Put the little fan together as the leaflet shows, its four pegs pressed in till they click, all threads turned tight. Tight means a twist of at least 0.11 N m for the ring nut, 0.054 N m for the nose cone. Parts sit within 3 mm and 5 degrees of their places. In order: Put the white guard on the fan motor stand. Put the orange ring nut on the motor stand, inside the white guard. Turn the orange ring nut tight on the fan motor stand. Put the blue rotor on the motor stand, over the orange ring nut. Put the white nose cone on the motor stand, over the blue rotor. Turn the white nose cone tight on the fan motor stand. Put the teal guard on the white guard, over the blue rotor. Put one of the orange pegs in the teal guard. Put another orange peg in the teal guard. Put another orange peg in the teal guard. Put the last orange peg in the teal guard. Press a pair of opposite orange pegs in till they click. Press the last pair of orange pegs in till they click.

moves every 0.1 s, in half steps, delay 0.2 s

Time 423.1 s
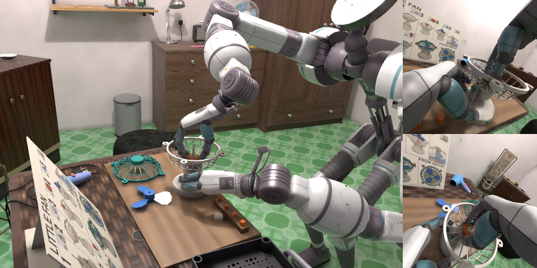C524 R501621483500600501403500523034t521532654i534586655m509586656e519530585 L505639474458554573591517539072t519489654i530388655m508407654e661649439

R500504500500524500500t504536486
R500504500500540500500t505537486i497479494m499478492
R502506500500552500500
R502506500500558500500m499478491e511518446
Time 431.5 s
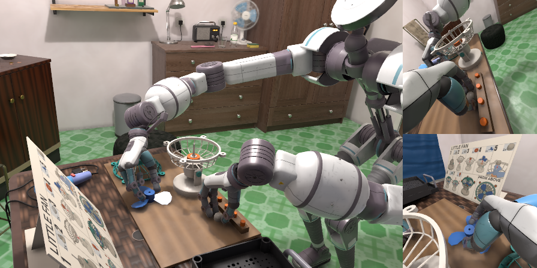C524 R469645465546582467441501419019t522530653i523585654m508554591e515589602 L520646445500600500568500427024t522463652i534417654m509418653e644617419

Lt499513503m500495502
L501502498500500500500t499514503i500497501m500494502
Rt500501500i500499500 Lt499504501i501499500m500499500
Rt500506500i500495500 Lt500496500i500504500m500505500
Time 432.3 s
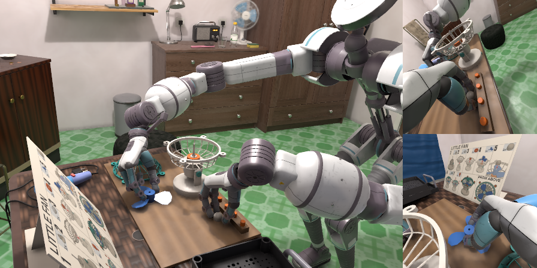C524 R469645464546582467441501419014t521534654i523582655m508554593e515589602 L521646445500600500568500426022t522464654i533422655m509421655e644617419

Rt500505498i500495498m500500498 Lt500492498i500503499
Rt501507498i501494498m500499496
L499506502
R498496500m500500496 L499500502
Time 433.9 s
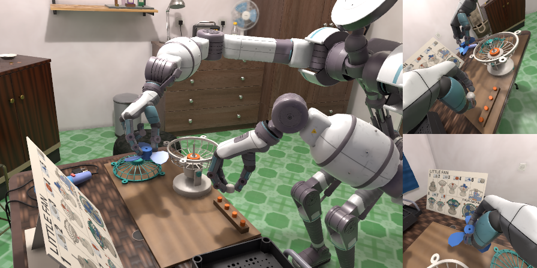C524 R471604468523586454411500454013t521535653i524581655m509555581e512557618 L528615442500600500600500501017t522461653i533424655m509423654e653607411

R614492563496542499500e507498562 L511446495500462500500
R611498559496538499500e506502548 L507464496500476498500
R590508548495530497500e504504526 L503486497500490498500
R566514533497522497500e502506516
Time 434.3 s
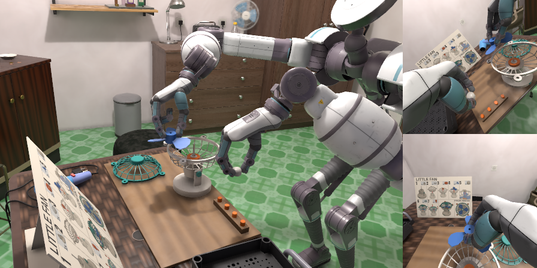C524 R492600480508584446402498483013t521535653i524581655m509555581e513556631 L530604441499600500596500529017t522461653i533424655m509423654e650602411

R538520520499512496500
R518520508
hold
R500506500503500497500
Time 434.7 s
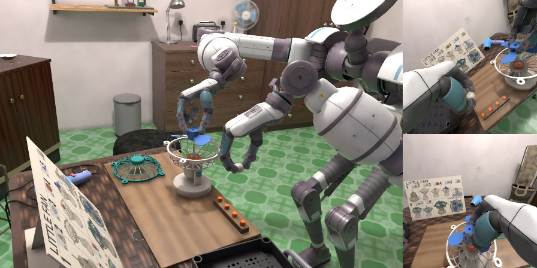C524 R501602485503582443400499493013t521535653i524581655m509555581e513558633 L530603441500600500595500530017t522461653i533424655m509423654e650602411

hold
hold
R500502500500500500500
hold
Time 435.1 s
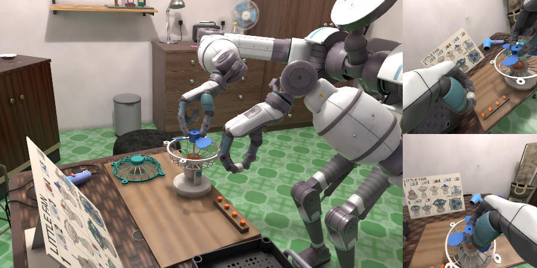C524 R501603485504583444400500493013t521535653i524581655m509555581e513558633 L530603441500600500595500530017t522461653i533424655m509423654e650602411

hold
hold
R502502500500500502500
R501506498
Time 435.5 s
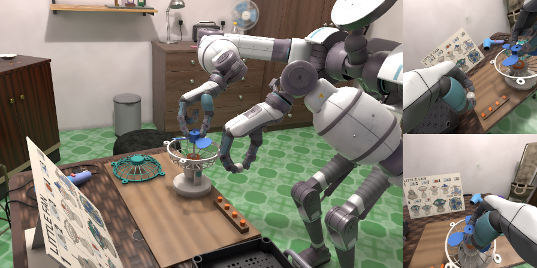C524 R501603485504583444400500493013t521535653i524581655m509555581e513558633 L530603441500600500595500530017t522461653i533424655m509423654e650602411

R500508498502500501500
R500508498502500501500 L500500500500498500500
R500504500
hold
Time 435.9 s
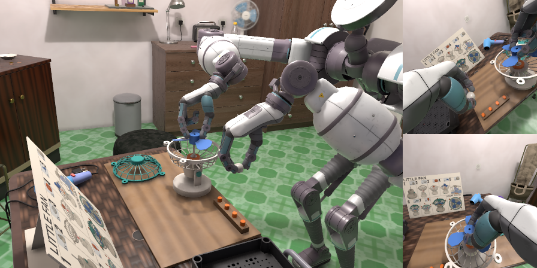C524 R501604485502583445400499493013t521535653i524581655m509555581e513559632 L530603441500600500595500530017t522461653i533424655m509423654e650602411

hold
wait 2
R500502500
R500504502
R500506502
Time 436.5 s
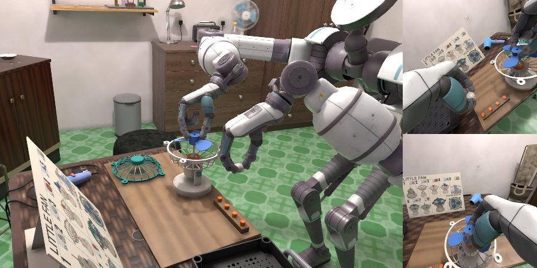C524 R501605485502583445400498493013t521535653i524581655m509555581e513559632 L530603441500600500595500531017t522461653i533424655m509423654e650602411

R500510502
R500516500
R500524500
R500530500e500510498
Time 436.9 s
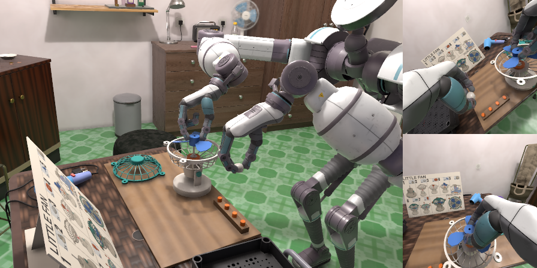C524 R501607485502583445400498493013t521535653i524581655m509555581e513560632 L530603441500600500595500531017t522461653i533424655m509423654e650602411

R500534500e500512498
R500528500e500512500
R500520500e500510500 Lt501496499i500503499
R500512500
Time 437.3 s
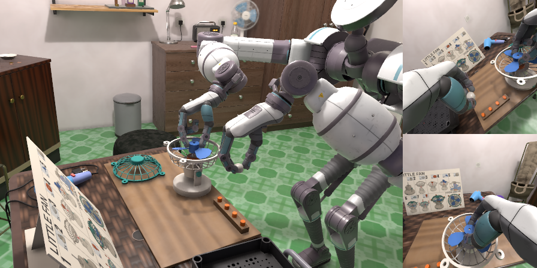C524 R501613485502583445400499493013t521535653i524581655m509555581e513563632 L530603441500600500595500531017t522461653i533424655m509423654e650602411

R500508500
hold
hold
hold
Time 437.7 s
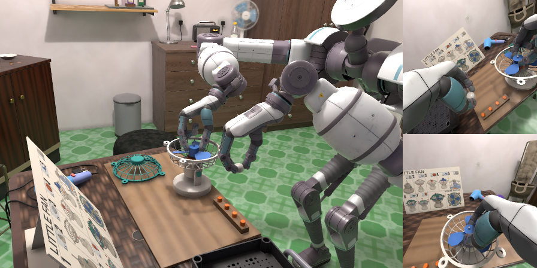C524 R501615485502583445400498493013t521535653i524581655m509555581e513564632 L530603441500600500595500531017t522461653i534424654m509423654e650602411

Rt501503499i500497499 L496500507500492500500
Rt500499500i500499500 L489500515500482500500
Ri500501500 L479498532500468502500
R498498500 L470498546500454502500
R499486504t500499500i500501500 L464498556500442502500
